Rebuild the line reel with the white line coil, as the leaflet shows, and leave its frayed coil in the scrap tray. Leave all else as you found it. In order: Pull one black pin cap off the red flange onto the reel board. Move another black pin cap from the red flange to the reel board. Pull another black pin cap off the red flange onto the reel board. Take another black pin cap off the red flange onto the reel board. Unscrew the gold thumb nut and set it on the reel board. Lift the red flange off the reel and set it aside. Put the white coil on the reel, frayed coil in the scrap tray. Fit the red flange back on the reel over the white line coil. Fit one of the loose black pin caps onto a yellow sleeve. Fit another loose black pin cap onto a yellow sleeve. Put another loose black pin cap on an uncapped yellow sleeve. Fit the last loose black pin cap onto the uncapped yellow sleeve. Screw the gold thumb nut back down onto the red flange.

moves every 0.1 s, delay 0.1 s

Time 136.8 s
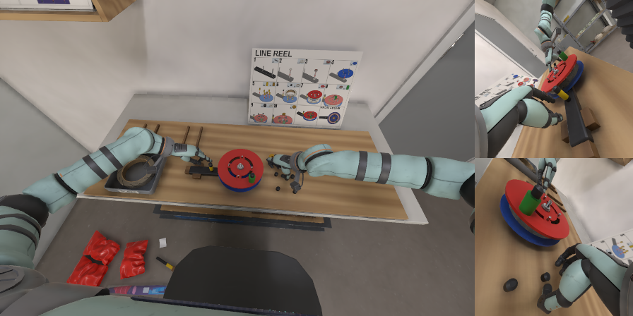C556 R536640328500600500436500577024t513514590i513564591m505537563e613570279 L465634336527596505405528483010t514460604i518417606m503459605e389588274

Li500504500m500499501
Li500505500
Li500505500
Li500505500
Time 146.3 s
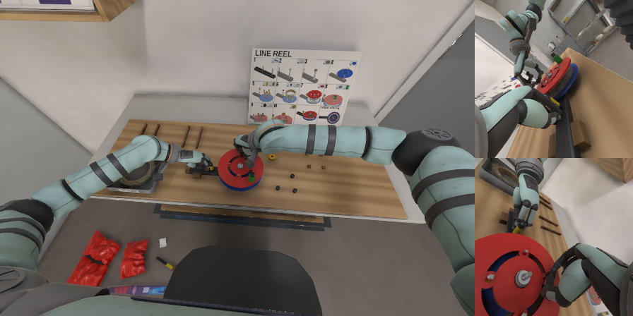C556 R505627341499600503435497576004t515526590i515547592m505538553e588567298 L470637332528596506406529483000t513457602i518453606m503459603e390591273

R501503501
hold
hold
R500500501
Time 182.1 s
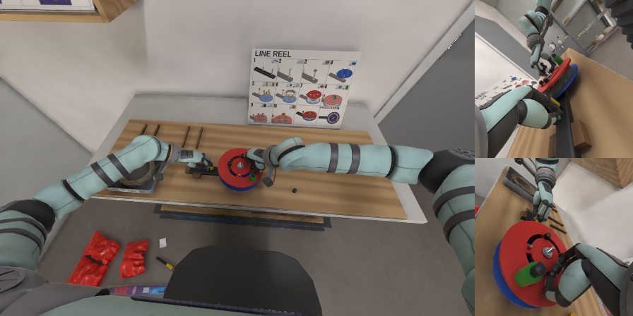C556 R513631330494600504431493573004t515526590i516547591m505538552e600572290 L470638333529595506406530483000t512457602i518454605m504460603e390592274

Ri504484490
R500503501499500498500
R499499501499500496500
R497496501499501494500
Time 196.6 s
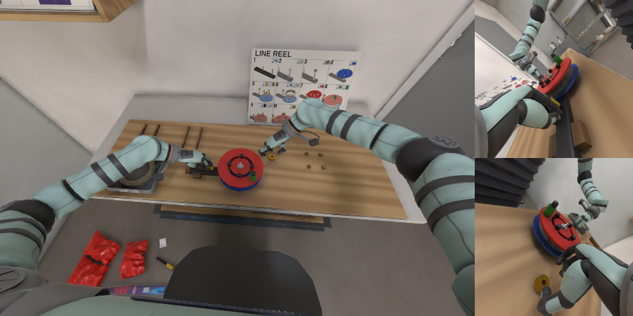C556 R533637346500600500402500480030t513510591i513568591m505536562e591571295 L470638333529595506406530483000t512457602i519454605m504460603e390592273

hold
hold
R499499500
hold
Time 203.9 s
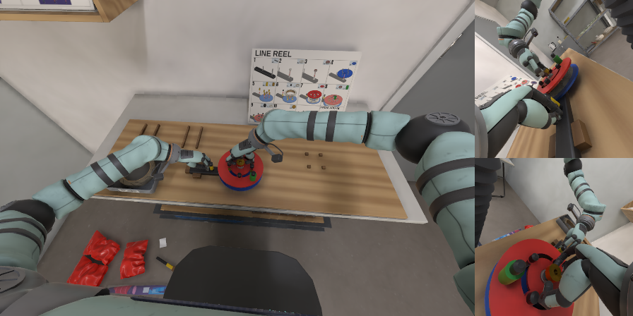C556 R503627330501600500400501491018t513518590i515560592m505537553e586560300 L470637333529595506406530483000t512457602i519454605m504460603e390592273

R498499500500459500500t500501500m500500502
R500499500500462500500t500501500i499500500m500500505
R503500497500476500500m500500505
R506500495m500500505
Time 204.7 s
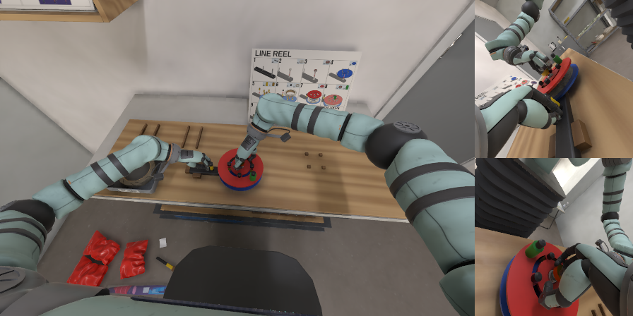C556 R507627330500600500424500435020t513518591i514564593m505537561e576567302 L470638333529595506406530483000t512457602i519454605m504460603e390592274

R489499507
R490500512i499496499
R495500515i499496498 L499515498
R498500512i500495498
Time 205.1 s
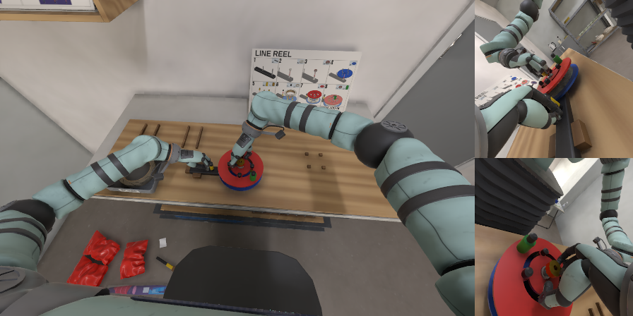C556 R503627333500600500424500435019t513518591i513563592m505537562e571567302 L470638333529595506406530483000t512457602i519454605m504460603e390592274

R489499498e493496502
R480499485i500495499
R490499487i500499500
R505500495i500501501
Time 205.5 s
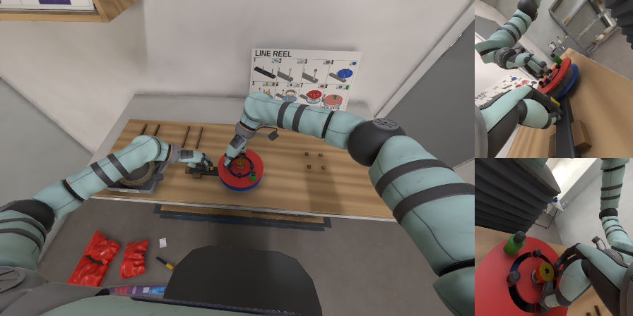C556 R498627330500600500424500435018t513517591i514559591m505537562e567566303 L470637332529595506406530483000t512457602i519454605m504460603e390592273

R510500494t502502500i500502501
R510500490t504501500
R505500487t506501499
R501500487t506503498
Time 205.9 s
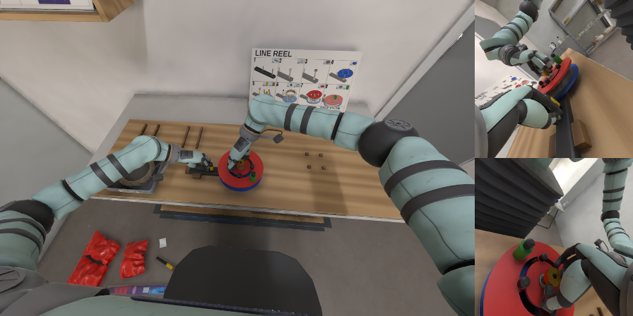C556 R502627327500600500424500435020t511516592i514560592m505537562e572566302 L470637332529595506406530483000t512457602i519454605m504460603e390592273

R510500501
R519499516
R510500514t499501500
R495500507t498500501
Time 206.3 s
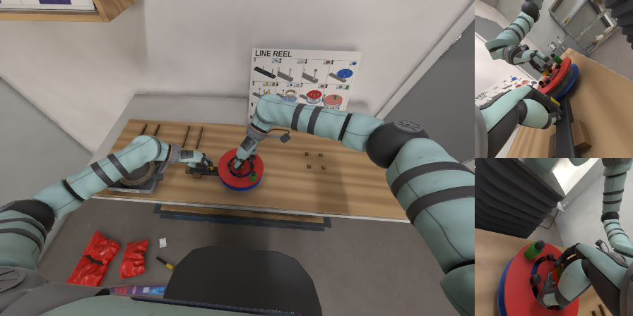C556 R507627329500600500424500435018t516519590i514562592m505537562e576566302 L470637333529595506406530483000t512457602i518454605m504460603e390592273

R489500508
R490500512t499499500i499497499
R496500514
R498500512
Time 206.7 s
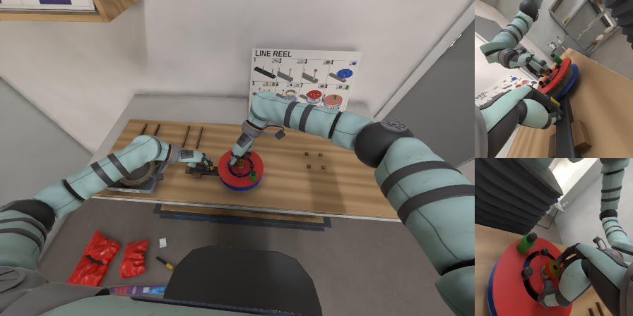C556 R503627333500600500424500435019t514518591i514563592m505537562e571567302 L470638333529595506406530483000t512457602i518454605m504460603e390592274

R489500498i500495499
R480499484e495497501
R490499487i500499500
R505499495i500501500
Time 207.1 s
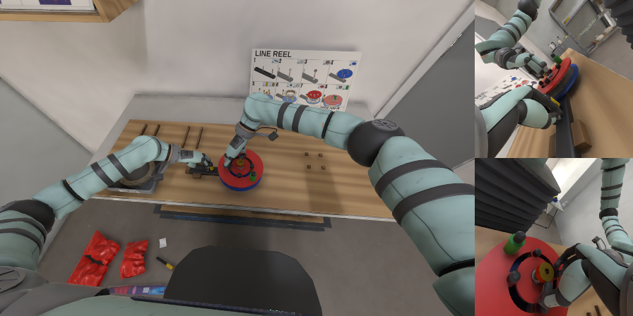C556 R498627331500600500424500435019t513517591i514559591m505537562e567567303 L470638332529595506406530483000t512457602i519454605m504460603e390592273

R510500494
R510500490t503502500
R505500486
R502500487t505503499
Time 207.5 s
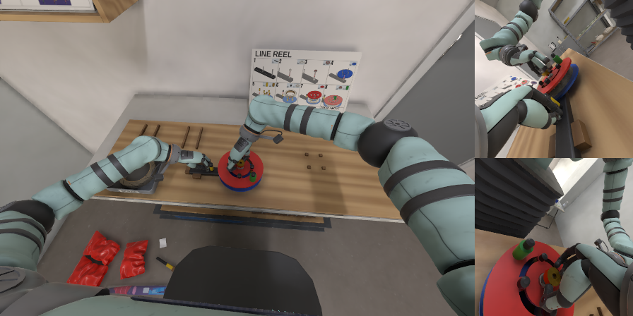C556 R502627328500600500424500436020t512516592i514560591m505537562e572566302 L470638332529595506406530483000t512457602i519454605m504460603e390592273

R510500501
R519500516t500504498
R510500514t499501499
R495500507
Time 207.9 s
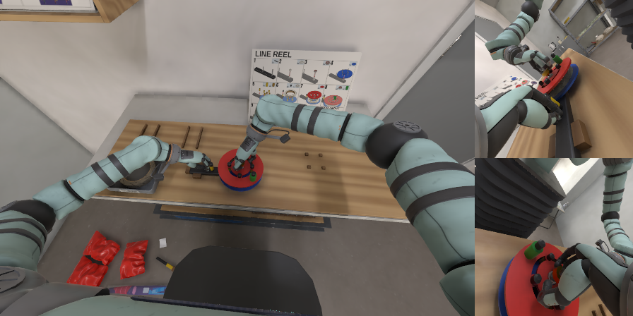C556 R507628330500600500424500436018t515519590i514562592m505537562e576566302 L470638333529595506406530483000t512457602i518454605m504460603e390592273

R489500508t499499500
R490500512
R496500514i499496500
R498500512
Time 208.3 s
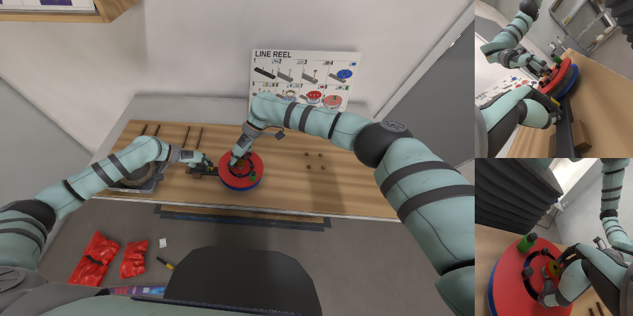C556 R503628333500600500424500435019t514518590i514564592m505537562e571567303 L470638333529595506406530483000t512457602i518454605m504460603e390592274

R489499498i500495499
R480499484i500495499
R490499486i500499500
R505500495i500501500e509497500
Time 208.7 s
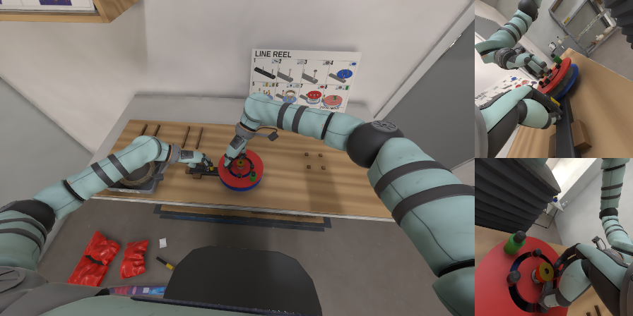C556 R498628331500600500424500435018t513517590i514559591m505537562e567567303 L470638332529595506406530483000t512457602i519454605m504460603e390592273

R510500494i500502500
R509500490t503501500 L499514499
R505500486
R502500487t505503500
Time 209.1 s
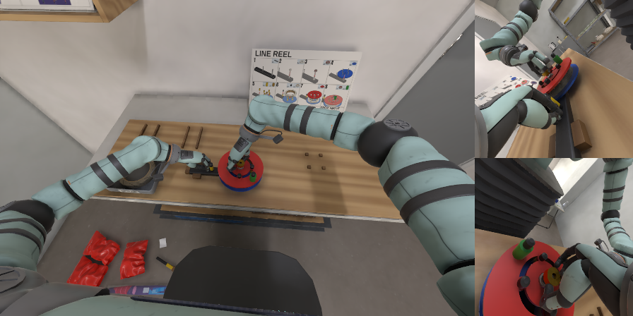C556 R502628328500600500424500436020t512516591i514561591m505537562e572566302 L470638332529595506406530483000t512457602i519454605m504460603e390592273

R510500501t503504499
R519500516
R510500514t499501499
R495500507 L499515498
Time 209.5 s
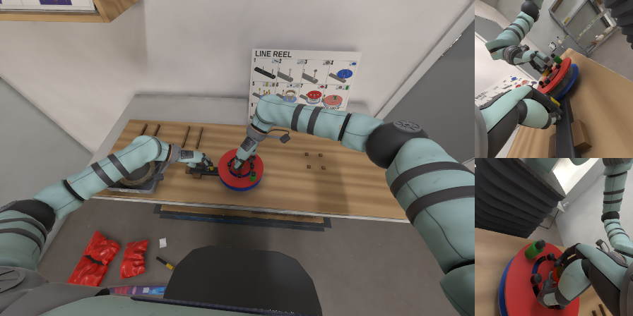C556 R507628330500600500424500436018t516519591i514563592m505537562e576566302 L470638333529595506406530483000t512457602i519454605m504460603e390592273

R489500508t498499500
R490500511i499497499
R495500514i499496499
R499499513i500495499
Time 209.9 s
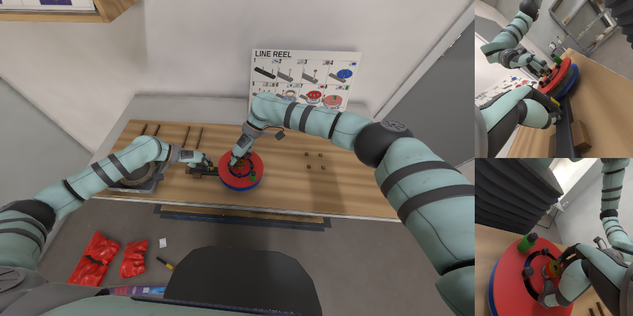C556 R503628333500600500424500435019t514518590i514564592m505537562e571567302 L470638333529595506406530483000t512457602i518454605m504460603e390592274

R497499502
R493499491i500494499
R494499492
Ri499500500
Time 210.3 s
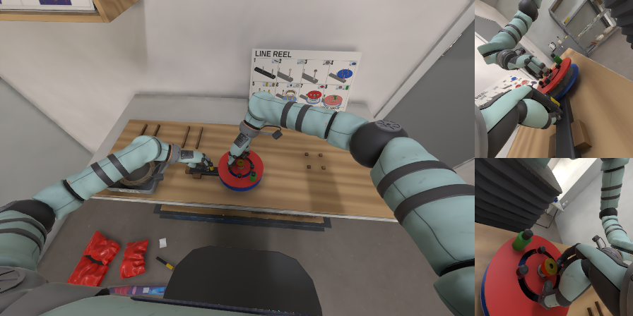C556 R501628332500600500424500436017t514518591i514559591m505537562e568567303 L470638332529595506406530483000t512457602i519454605m504460603e390592273

R499500500i500502501
hold
R499500499i500502500
R492500496
R487500494
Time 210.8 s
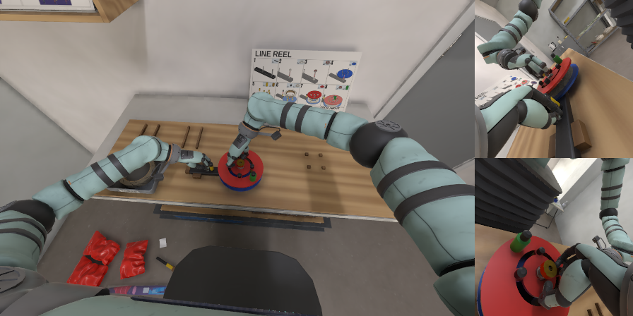C556 R501628332500600500424500436018t514518591i514560592m505537562e569567303 L470638332529595506406530483000t512457602i519454605m504460603e390592273

R496499496e500497501
R507499497
R511500494
R510500490t504501499
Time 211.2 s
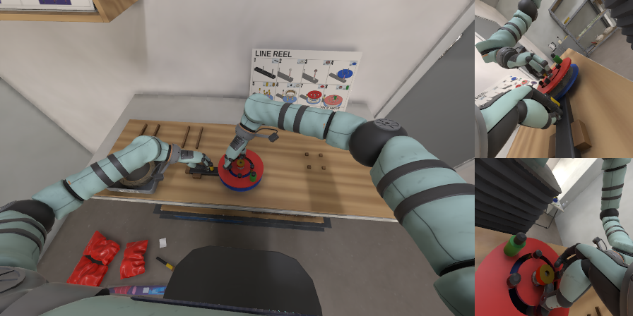C556 R499628330500600500424500435019t511518591i514561591m505537562e569566302 L470638332529595506406530483000t512457602i519454605m504460603e390592273

R505499487 L499515499
R502500487t506503498
R510500500t503504498
R519500516
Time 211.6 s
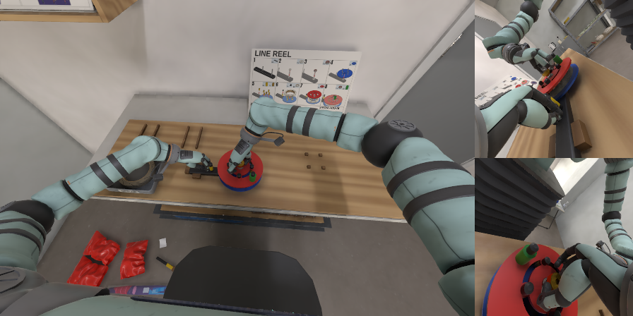C556 R502628326500600500424500435020t516516591i514561591m505537562e574566302 L470638332529595506406530483000t512457602i519454605m504460603e389592273

R510500515t499501500
R495500507t498500500
R489499508t498499501
R490499512i499497500
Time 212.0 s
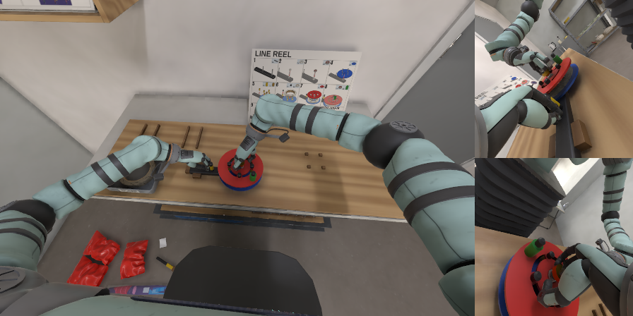C556 R506628330500600500424500435019t515519590i514563592m505537562e574567302 L470638333529595506406530483000t512457602i519454605m504460603e390592274

R495500514i499496500
R498500512i500495499
R489500498i500494499
R480500484e496498501
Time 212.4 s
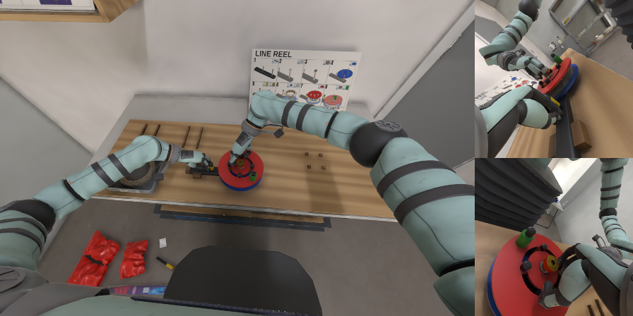C556 R503628335500600500424500435019t514518591i513563592m505537562e568567303 L470638333529595506406530483000t512457602i519454605m504460603e390592274

R490499486i500499500
R505499495i500502500
R510500495
R510500490t503502499
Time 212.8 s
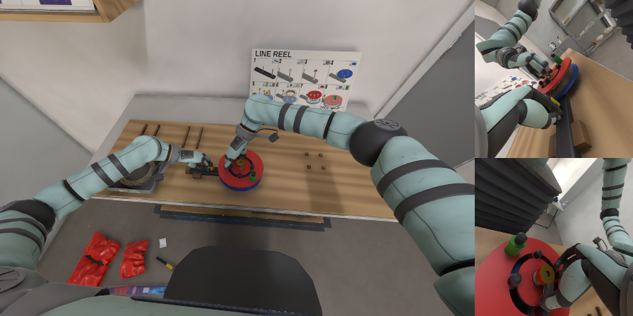C556 R499628330500600500424500435019t511517591i514559591m505537562e569566303 L470638332529595506406530483000t512457602i519454605m504460603e390592273

R505500486t504502499
R502499487t505503498 L499514499
R509500501
R519500516t501504498
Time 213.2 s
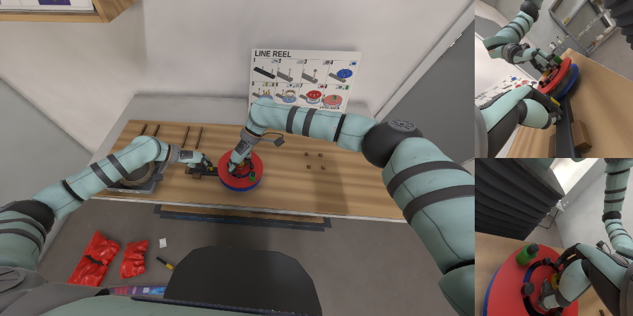C556 R502628326500600500424500435020t515516591i514561591m505537562e574566302 L470638332529595506406530483000t512457602i519454605m504460603e389592273

R510500514t499501499
R495500507t498500500
R490499508t498499501 L499515498
R490500511i499497500
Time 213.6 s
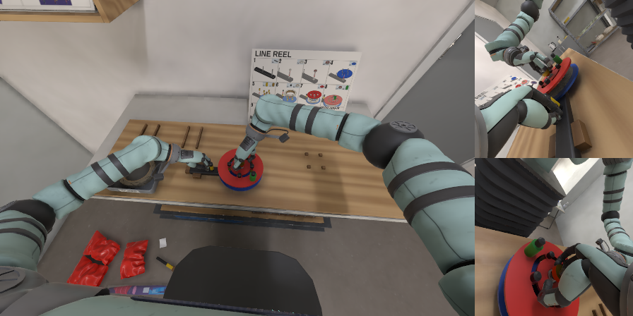C556 R506628330500600500424500435018t515519590i514563592m505537562e574567302 L470638333529596506406530483000t512457602i519454605m504460603e390592274

R495500514
R498500512i500495499
R489500498i500495499
R480499484i500495499e496497501
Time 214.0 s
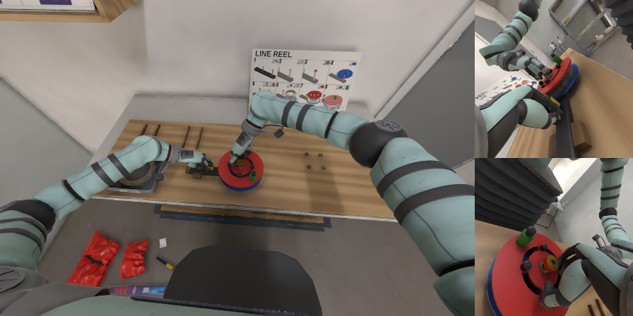C556 R503628335500600500424500435019t514518591i513563592m505537562e568567303 L470638333529595506406530483000t512457602i519454605m504460603e390592273

R490499486i500499500
R505499495i500501500
R510500494i500502500
R510500490
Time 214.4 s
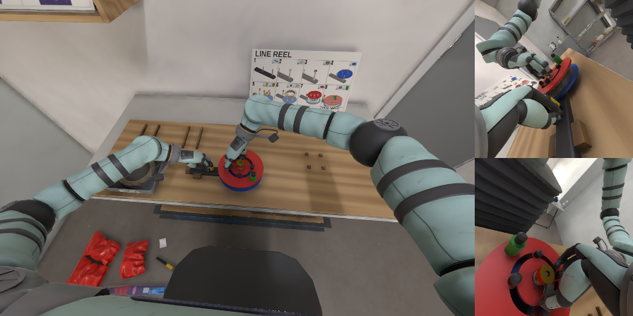C556 R499628330500600500424500435018t511517591i514559591m505537562e569566303 L470638332529595506406530483000t512457602i519454605m504460603e390592273

R505500487t505502499
R502500487t506503498 L499514499
R510500500
R519500515t501504498
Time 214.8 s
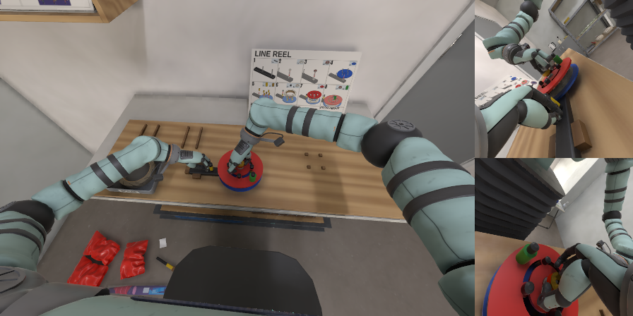C556 R502628326500600500424500436020t515516591i514560591m505537562e574566302 L470638332529595506406530483000t512457602i519454605m504460603e389592273

R510500514t499501500
R495500507t498499501
R489499508
R490499512i499497500
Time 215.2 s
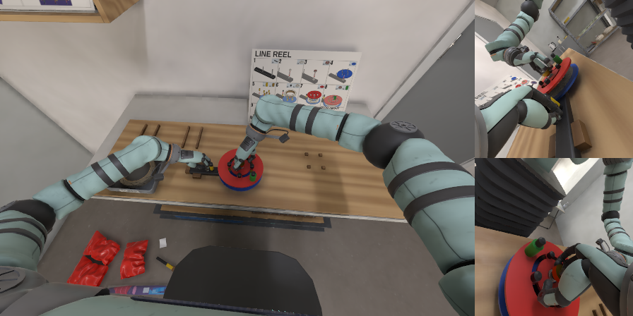C556 R506628330500600500424500435018t515519590i514563592m505537562e574567302 L470638333529596506406530483000t512457602i519454605m504460603e390592274

R496500514 L499515498
R498500512i500495499
R488500498
R480500484i500495499
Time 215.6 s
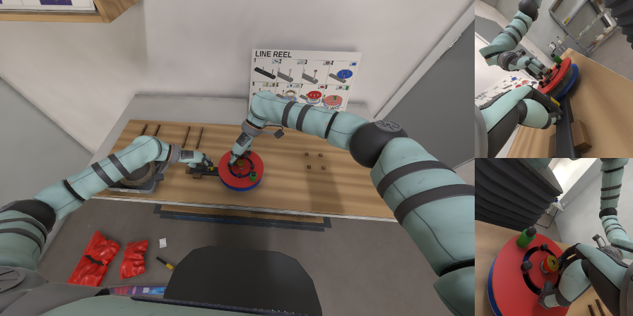C556 R503628335500600500424500435020t514518591i513563592m505537562e568567303 L470638333529595506406530483000t512457602i519454605m504460603e390592274

R490499486i500499500
R505499495i500501500e510496501
R510499495i500502500e513496500
R509499490t503502499
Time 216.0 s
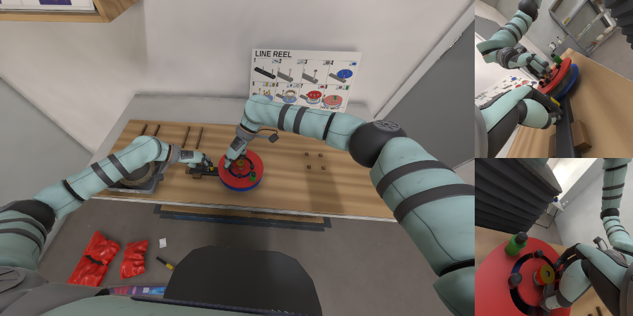C556 R499628330500600500424500435019t511517591i514559591m505537562e569566303 L470638332529595506406530483000t512457602i519454605m504460603e390592273

R505499486t504502499
R502500487t505503498 L499514499
R510500501
R519500516t501504498
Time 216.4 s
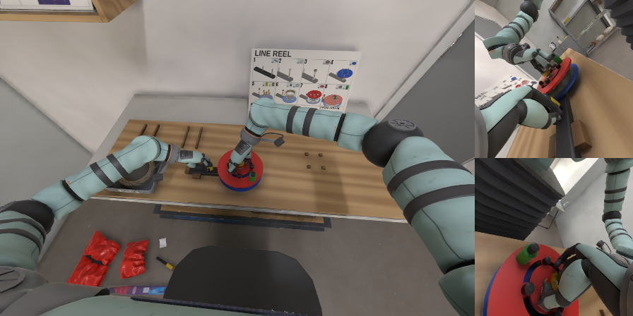C556 R502628325500600500424500436020t515516591i514561591m505537562e574566302 L470638332529595506406530483000t512457602i519454605m504460603e389592273

R510500515t499501499
R495500507t499500500
R490500508t498499501 L499515498
R490500511i499496500
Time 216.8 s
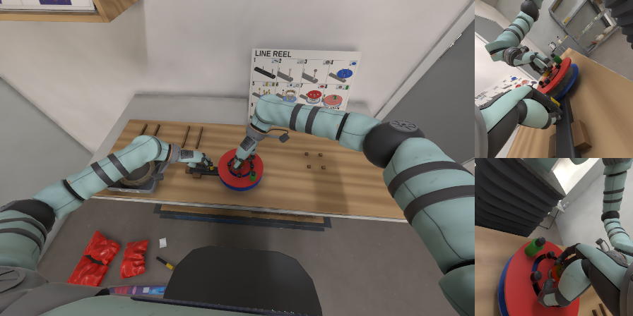C556 R506628330500600500424500435019t515519590i514563592m505537562e574566302 L470638333529596506406530483000t512457602i519454605m504460603e390592274

R495500514
R499499513i500495499
R497499502i500495499
R493499491i500495498
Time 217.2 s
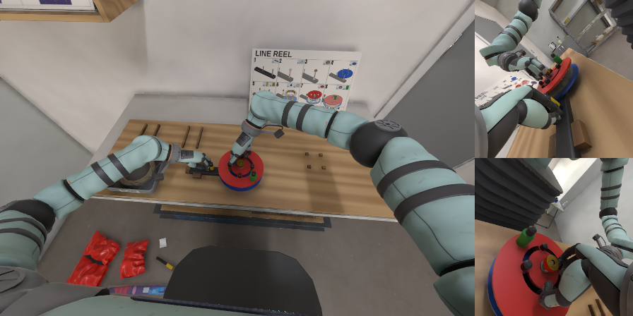C556 R503628335500600500424500435019t514518591i513563592m505537562e568567303 L470638332529595506406530483000t512457602i519454605m504460603e390592273

R494499492
Ri499500500
R500500500i500502501
R500500500
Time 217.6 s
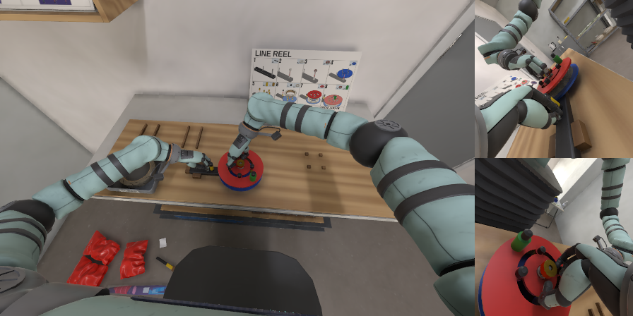C556 R501628332500600500424500436017t514518591i514559591m505537562e568567303 L470638332529595506406530483000t512457602i519454605m504460603e390592273

R499500500
R492499497i500501500
R487499493
R496500495
R507500497e508497500
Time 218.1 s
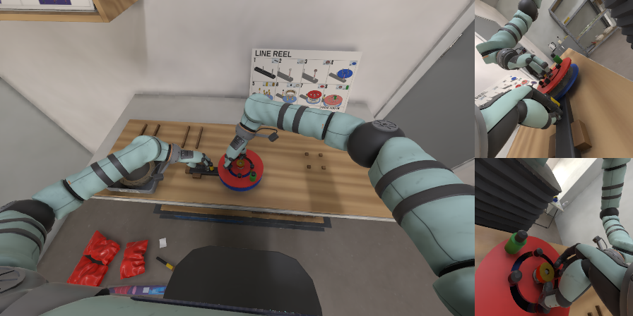C556 R498628330500600500424500436019t513517591i514560592m505537562e567567303 L470638332529595506406530483000t512457602i519454605m504460603e390592273

R511500494
R510500490t504501500
R505500487
R502500487t506502499
